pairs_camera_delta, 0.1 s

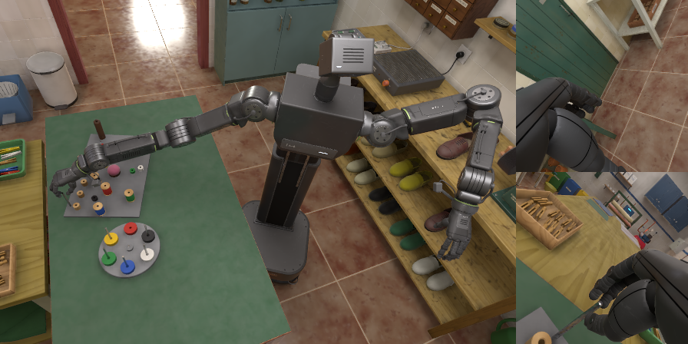R -692 75 1172, -40 63 66, -83 5 -55, 13, tips 12 27 104, 20 52 106, 5 52 106, -8 34 55, -18 33 50. L 533 202 968, -12 59 79, 18 -77 61, 81, tips 13 10 103, 18 -89 104, 3 -90 105, -11 -90 102, -24 -88 86. Base. Camera 1156, 12 -60 -79

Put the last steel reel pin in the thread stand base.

R: position x=+0 y=+0 z=+0 grip=-9 thumb thumb_x=+0 thumb_y=+4 thumb_z=+1 index index_x=+0 index_y=-7 index_z=+0 middle middle_x=+0 middle_y=-6 middle_z=+0 ring ring_x=+0 ring_y=+0 ring_z=+0 little little_x=+0 little_y=+0 little_z=+0 | L: position x=+0 y=+0 z=+0 | base forward=+0 left=+0 turn_left=+0.0
